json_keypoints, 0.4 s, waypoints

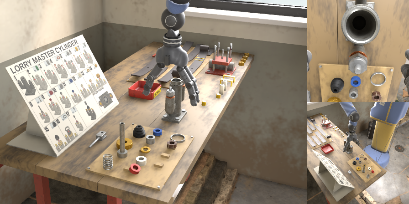R 744 -113 107, 0 -1 -100, -93 36 0, 152, tips 0 -91 177, 15 90 178, -15 90 178. Base. Camera 775 1106 629, 2 -91 -41, -100 -3 2
{"arm": {"points": [744.6, -111.6, 226.9, 824.5, -143.5, 106.9, 663.5, -82.1, 107.0], "thumb": [0.0, -90.8, 177.1], "index": [15.2, 90.0, 177.9], "middle": [-15.2, 89.7, 178.2]}, "base": [0.0, 0.0, 0.000]}

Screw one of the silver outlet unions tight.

{"arm": {"points": [745.3, -111.0, 232.3, 813.8, -137.0, 112.4, 675.7, -89.2, 112.2], "thumb": [0.0, -74.7, 176.0], "index": [15.2, 70.2, 177.6], "middle": [-15.2, 71.6, 177.8]}}
